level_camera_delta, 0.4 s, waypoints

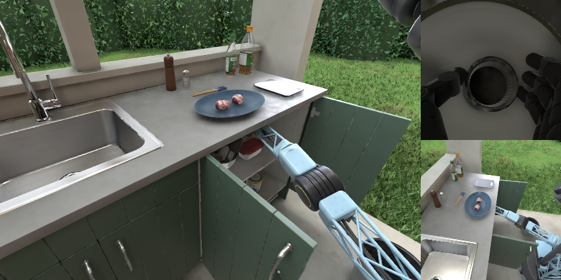R 40 703 897, -67 74 -8, -31 -17 94, 86, tips 0 -49 175, 30 61 178, 0 61 178, -30 53 178. Camera 764, 1 55 84, 100 -1 0

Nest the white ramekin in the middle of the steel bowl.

R502503501500500499485t500511499i500500500m500500500r500486499
